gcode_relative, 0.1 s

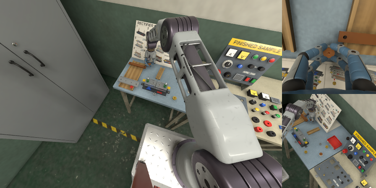R 855 346 847, 1 0 -100, -7 100 0, 6, tips 19 -11 145, 18 11 145, -18 10 145, -18 -11 145. Camera 187 210 1502, 46 15 -88, 31 -95 0

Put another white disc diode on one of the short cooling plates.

G91 G1 X-13.8 Y-5.6 Z11.8 A0.0 B0.0 C-0.5 S0.0
M100 (middle) 0.0 0.9 0.3
